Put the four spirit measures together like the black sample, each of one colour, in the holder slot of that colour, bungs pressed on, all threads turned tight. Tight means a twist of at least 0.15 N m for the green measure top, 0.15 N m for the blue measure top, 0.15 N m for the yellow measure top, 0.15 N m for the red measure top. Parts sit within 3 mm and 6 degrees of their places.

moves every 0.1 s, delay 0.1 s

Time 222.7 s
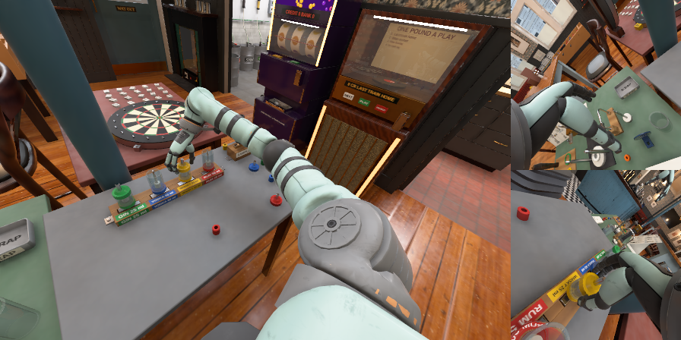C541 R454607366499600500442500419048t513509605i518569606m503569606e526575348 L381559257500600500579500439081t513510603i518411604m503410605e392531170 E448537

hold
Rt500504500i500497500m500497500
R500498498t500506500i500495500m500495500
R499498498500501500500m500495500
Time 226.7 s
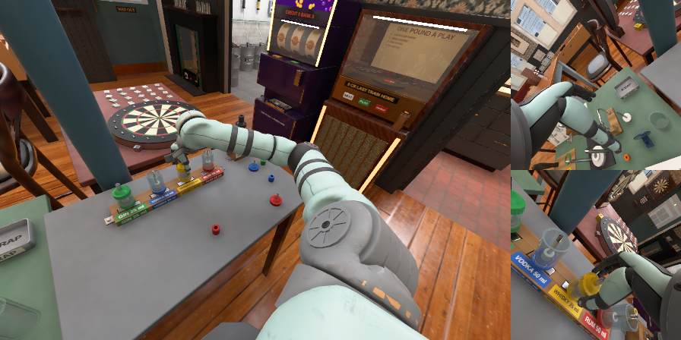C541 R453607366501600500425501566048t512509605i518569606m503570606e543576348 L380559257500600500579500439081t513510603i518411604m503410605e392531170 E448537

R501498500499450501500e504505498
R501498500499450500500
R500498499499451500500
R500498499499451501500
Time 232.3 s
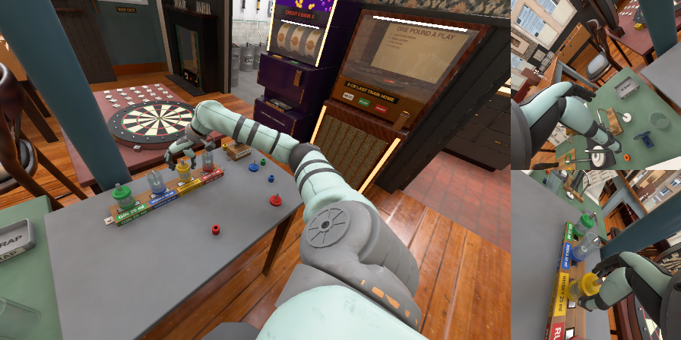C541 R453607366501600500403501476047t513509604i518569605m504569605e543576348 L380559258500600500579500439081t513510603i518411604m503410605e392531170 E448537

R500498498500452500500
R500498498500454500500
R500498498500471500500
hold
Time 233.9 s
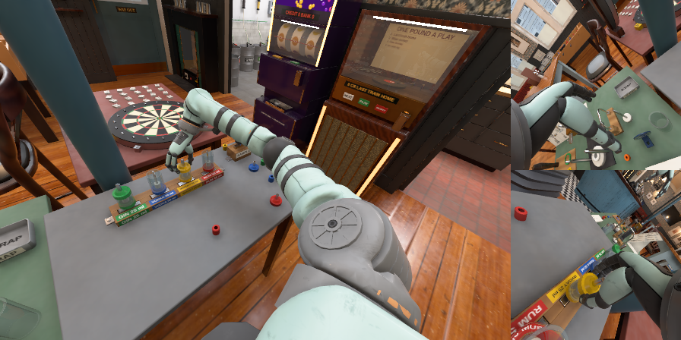C541 R453607366501600500439500421036t513513604i518562605m504562605e526574348 L380559257500600500579500439081t513510603i518411604m503410605e392531170 E448537

R501499499500514500500t502522495i499489497m500496498
R501498499501523500500m500495499e518509499
R501498499501534500500t503520495i500487497m500493498
R501499499500543501500
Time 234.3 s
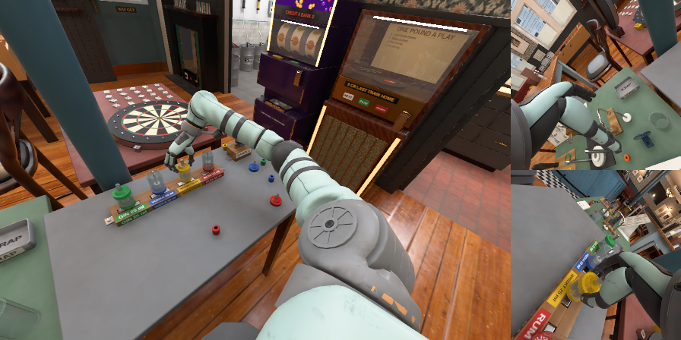C541 R453607366501600501419501441033t512516604i518562605m504562605e532576348 L380559257500600500579500439081t513510603i518411604m503410605e392531170 E448537

R501499499500546501500
R501498499501547500500
R500499498501547500500e516494500
R500499498500547501500
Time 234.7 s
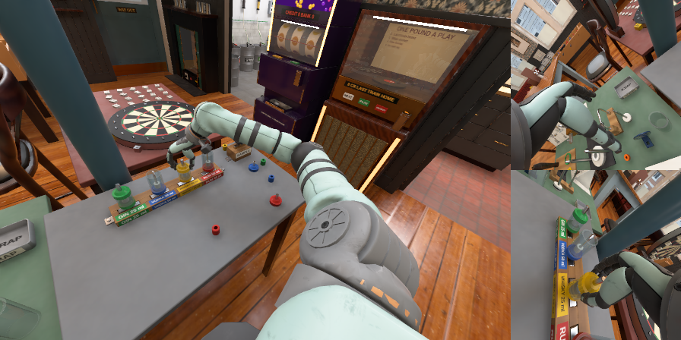C541 R453607366502600501400502508033t512517604i519562605m503562605e545575348 L380559258500600500579500439081t513510603i518411604m503410605e392531170 E448537

R500499499500548501500
R501499499501548500500
R500499499501548500500
R500499499501548500500
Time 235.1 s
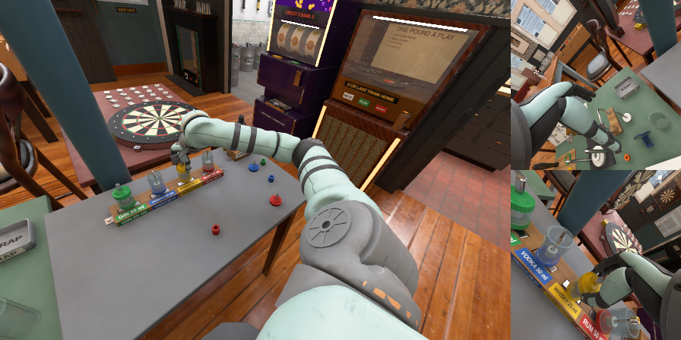C541 R453608366501600499431501572033t512517604i519562605m503562605e545573349 L380559258500600500579500439081t513510603i518411604m503410605e392531170 E448537

R500498499501548499500
R500498499501544499500
R500498499501527499500
R501498499501509499500
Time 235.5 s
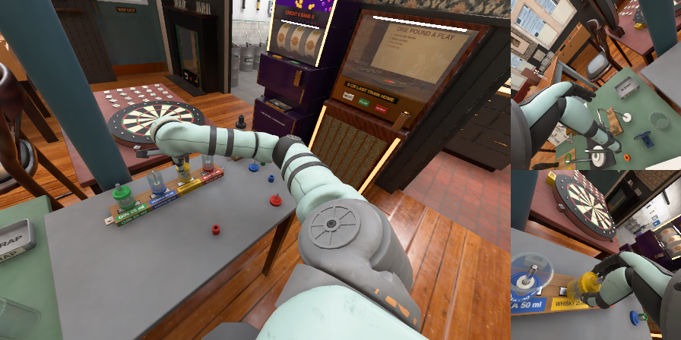C541 R453607366500600500490500599033t512517604i519562605m503562605e532572349 L380559258500600500579500439081t513510603i518411604m503410605e392531170 E448537

hold
hold
Rt504519496i498486497m500494499
hold
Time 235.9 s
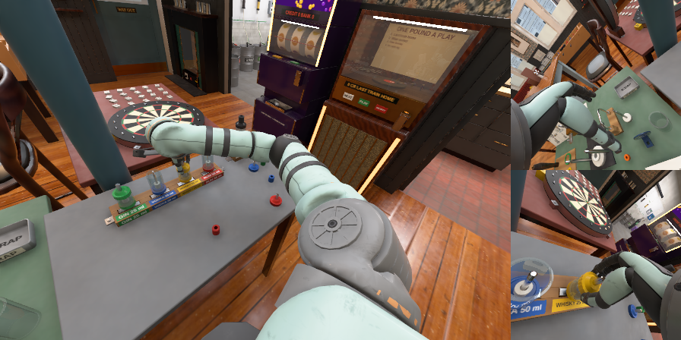C541 R453607366500600500493500600033t512517604i519562605m503562605e530572349 L380559257500600500579500439081t513510603i518411604m503410605e392531170 E448537

Rt502510498i499493499m500497499
R500499499500499500500t499500500i501500500m500500499
R500499500500498500500t499499500i501501500m500501500
R501498499500497500500t499499500i501502500m500502500
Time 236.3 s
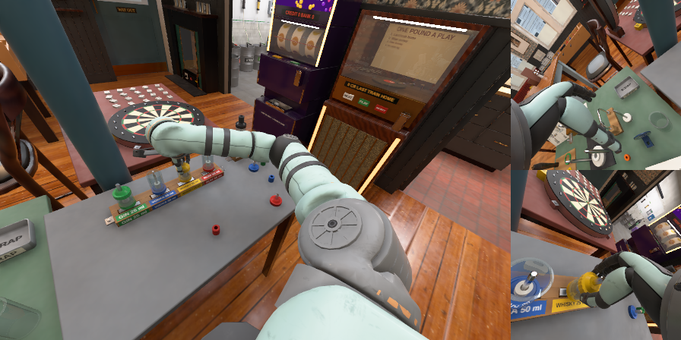C541 R453607366500600500492500600035t513515604i518563605m503562604e530572349 L380559258500600500579500439081t513510603i518411604m503410605e392531170 E448537

R501498499500491500500t500499500i500502500m500502500e505506499
R501498499500483500500t500498500i500502500m500503500
R501498499500473500500t500494500i500505500m501506500
R501498499499461500500t500495500
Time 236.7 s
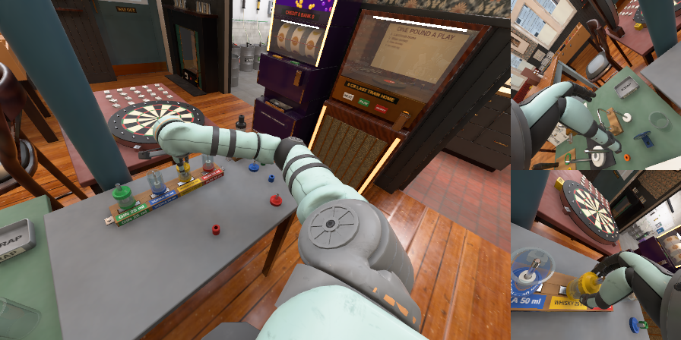C541 R453607366501600500473500596039t512513604i519566605m503565605e533574349 L380559257500600500579500439081t513510603i518411604m503410605e392531170 E448537

R501498499499454500500t500497500i499503500m500503500
R501498499500452501500
R501498499500451501500
R501498500499451501500
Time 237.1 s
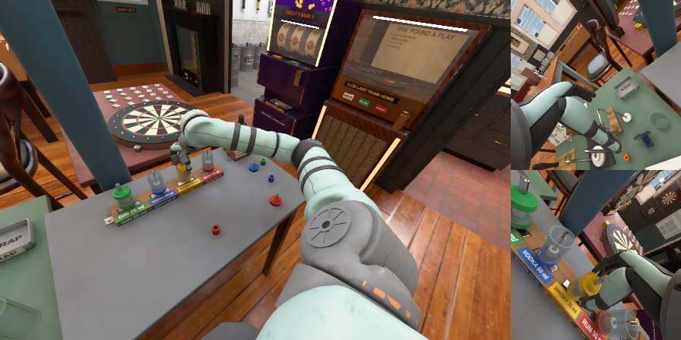C541 R453607366502600500417501556047t512510604i518569605m503569605e545574349 L380559258500600500579500439081t513510603i518411604m503410605e392531170 E448537

R500498500499451501500e497507499
R500498499499452500500
R500498499499452500500
R500498499499451500500
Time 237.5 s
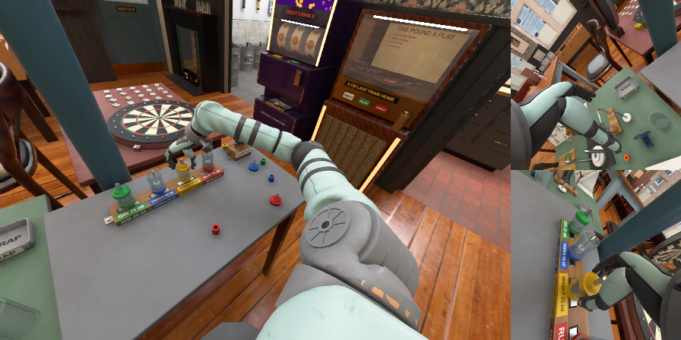C541 R454607366502600501401502486047t512510604i518569605m503569605e545575348 L380559257500600500579500439081t513510603i518411604m503410605e392531170 E448537

R501498499499451500500
R501498498500451500500
R500498498500462500500
R500498499500483500500
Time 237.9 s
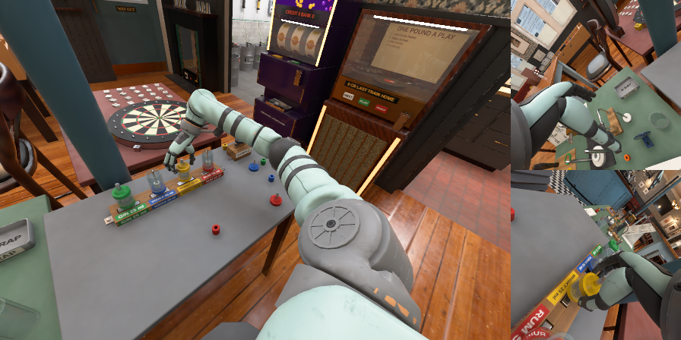C541 R454607366500600500436500423047t512510604i518569605m503569605e530574349 L381559257500600500579500439081t513510603i518411604m503410605e392531170 E448537

R501498499501496499500
hold
hold
hold
